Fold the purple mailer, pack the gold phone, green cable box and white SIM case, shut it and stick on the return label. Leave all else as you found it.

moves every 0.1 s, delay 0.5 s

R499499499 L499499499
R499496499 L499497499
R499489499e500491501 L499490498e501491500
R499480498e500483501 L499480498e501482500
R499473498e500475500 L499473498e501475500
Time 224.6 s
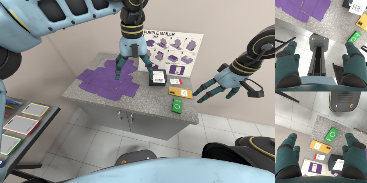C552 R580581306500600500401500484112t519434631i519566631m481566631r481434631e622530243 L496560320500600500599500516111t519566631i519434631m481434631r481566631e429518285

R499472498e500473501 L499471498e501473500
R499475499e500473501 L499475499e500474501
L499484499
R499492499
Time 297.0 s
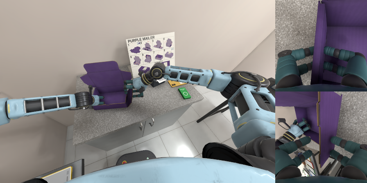C552 R489611332431572496572569504040t519471613i519528613m481528613r481471613e595563300 L427639336486585550599509513003t519510606i519491608m481492608r481511602e385554265

hold
hold
hold
hold
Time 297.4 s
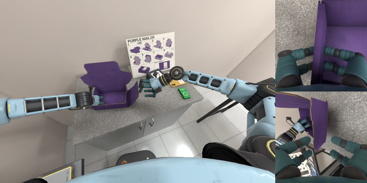C552 R505610333422562496562578504041t519471613i519528613m481528613r481471613e609565288 L427639336485585550599509513003t519510606i519491608m481492608r481511602e384554265

hold
R500499498
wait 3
L500500499
hold
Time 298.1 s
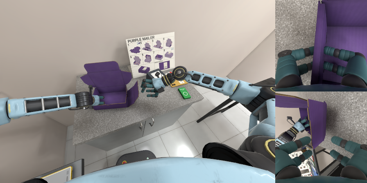C552 R508610333420560495560580504041t519471613i519529613m481528613r481471613e609565286 L427639336485585550599509513003t519510606i519491608m481492608r481511602e384554265

hold
Lr500492495
L500499499
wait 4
Lt500494496i500510492m500510493r500496497
Lt500499500i500501500m500501500r500499500
Lt500502500i500498500m500498500r500502500
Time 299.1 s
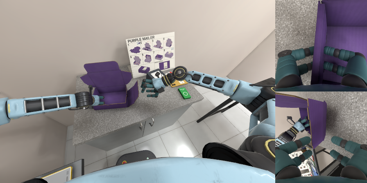C552 R508610333420560495560580504041t519471613i519529613m481528613r481471613e610565286 L427639335485586550599509513003t519510606i519491608m481492608r481511602e384554265

L500500499t500504499i500496499m500496499r500504500
Lt500503499i500497499m500497499
Lr500502500
Lt500501500r500497499
Lt500499500m500500499
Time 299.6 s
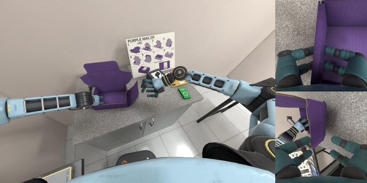C552 R508610333420560495560580504041t519471613i519529613m481528613r481471613e610565286 L427639335485585550599509513004t519511606i519491609m481492608r481511603e384554265

R501505500500501501500 L500500500
R504517501500501502500 L501500502500501499500
R505528502500500504500 L502500503500502498500
R504534502 L503499504501502498500
R502536501500500503500 L503498504501502498500
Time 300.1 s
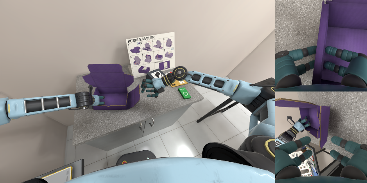C552 R508610333420560495560580504041t519471613i519529613m481528613r481471613e610565286 L427639335485585550599509513012t519515606i519487608m481487608r481515603e384554265

R501535500 L502498505501503498500m500501499
R500530499 L502497505
R500519498 L502497504500503498500
R500510499 L502499503
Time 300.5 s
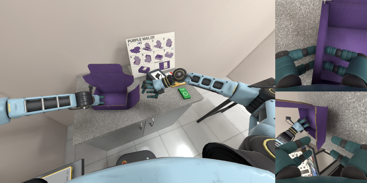C552 R509614333419559495559581503041t519471613i519529613m481528613r481471613e610567286 L427639336486586550599508513011t519514606i519487608m481487608r481512602e385554265

L501503502m500502499
L501508500t500500499
L500512499
R500499499500500501500 L500512499m500502499
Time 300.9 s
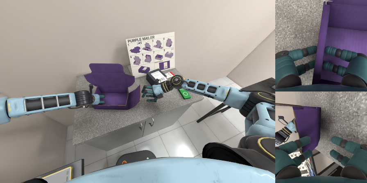C552 R510625334418556495556583503041t519471613i519529613m481528613r481471613e608572285 L428639338489586551599506510011t519514606i519487608m481486608r481512602e385554265

hold
L499508499
hold
L499507499502500499500m500502500
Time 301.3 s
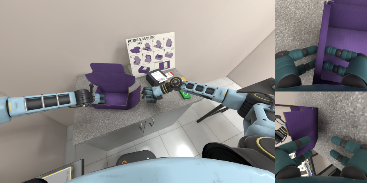C552 R510628334418556495556583503041t519471613i519529613m481528613r481471613e607573286 L429640339491586551600505508011t519514606i519487608m481487608r481512602e385554265

hold
hold
hold
hold
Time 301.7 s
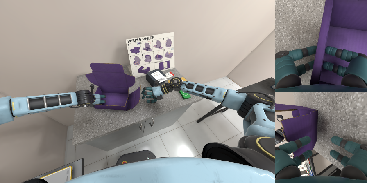C552 R509628334417556495556583503041t519471613i519529613m481528613r481471613e607573286 L428641339491586550599506508011t519515606i519487608m481487607r481512602e385555267

Lm500503501
R498499500
R497499501
hold
Lr500501500
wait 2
L501503500500502499500t500509502i500488502m500489504r500511505
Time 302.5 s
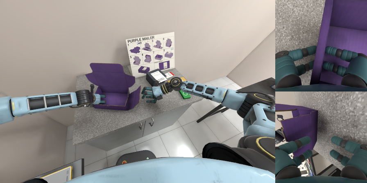C552 R509628334417556495556583503041t519471613i519529613m481528613r481471613e607573286 L428641339491586550600506508011t519515606i519487608m481487607r481512602e385555267

L502500500499504500500t500524513i500475513m500471516r500530519
L502496500498506500500t500527520i500473518m500462521r500540525
L502494500497507500500t500520517i500480516m500461520r500542524
L502497500496508500500t500507508m500469511r500536516
R499501500500501499500 L502499501496507501500t500501503i500496503m500489503r500536510
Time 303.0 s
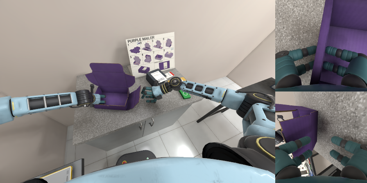C552 R509628335417556495556583503041t519471613i519529613m481528613r481471613e607573287 L428641339491586550600506508012t519515606i519487608m481487607r481512602e385555267

R500501496500503499500 L503500500493505502500m500506499r500535505
R501500489500505499500 L504500497491503502500m500512498r500532502
R501499484500507499500 L504500494488502503500r500529500
R501498481500508499500 L504499492487501503500m500506499r500523498
